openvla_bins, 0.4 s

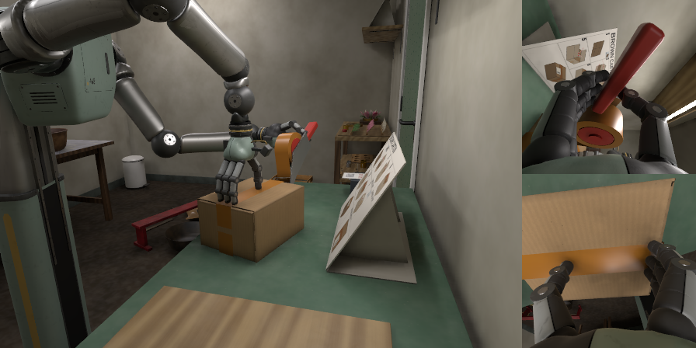R -46 43 906, 3 97 25, -59 22 -78, 110, tips 0 -65 145, 23 63 147, 0 63 146, -23 64 146. L 143 -121 1162, 79 14 -60, -6 -95 -30, 18, tips 0 19 144, 23 -9 145, 0 -17 147, -23 -27 149. Base. Camera 427, -3 -96 -26

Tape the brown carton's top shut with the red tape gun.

128 128 128 128 128 128 222 128 128 128 128 128 128 128 128 128 128 128 128 129 132 129 128 128 129 6 128 128 128 128 128 128 128 128 128 128 126 129 128 128 128
